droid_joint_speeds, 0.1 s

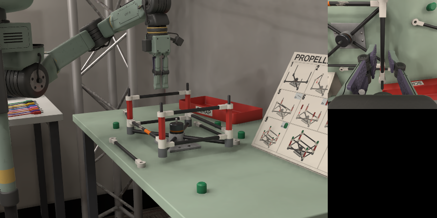R joints -27 108 67 110 -115 -104 103, 576 -224 173, 0 0 -100, 22 98 0, 24. Torso joints 578. Base. Camera -239 -1395 389, 57 80 -21, 81 -58 -3

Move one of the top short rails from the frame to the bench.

[-0.01, -0.13, 0.10, 0.13, 0.14, 0.08, -0.04, 0.80, -0.001, 0.000, 0.000, 0.00]
